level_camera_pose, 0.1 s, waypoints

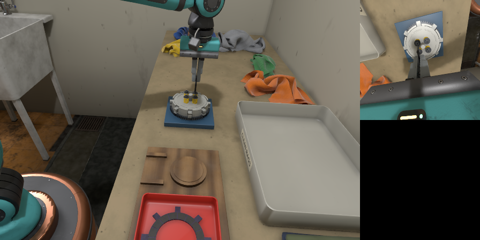R 63 323 648, -1 100 1, -100 -1 3, 4. Camera 460, 2 61 79, 100 -4 0
R516581412499600501400499503004

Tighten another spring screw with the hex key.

R513581409499600500415499448000
